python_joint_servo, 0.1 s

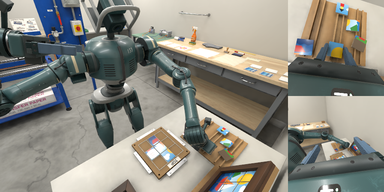R joints 51 69 1 114 -45 69 -33, 358 -226 488, 31 94 -17, 94 -27 23, 110. L joints 82 2 -108 38 -111 99 132, 592 203 34, -4 64 -76, 100 7 0, 47. Torso joints 398. Base. Camera 786 -275 603, -69 44 -57, 54 84 1
right.servo_j([0.885, 1.208, 0.013, 1.996, -0.777, 1.198, -0.577])
right.gripper.move(0.110)
left.servo_j([1.426, 0.035, -1.889, 0.663, -1.933, 1.727, 2.305])
left.gripper.move(0.047)
torso.move(0.398)
base.move(0.000, 0.000, 0.000)

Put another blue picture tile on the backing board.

left.servo_j([1.464, 0.074, -1.886, 0.777, -1.934, 1.746, 2.319])
left.gripper.move(0.044)
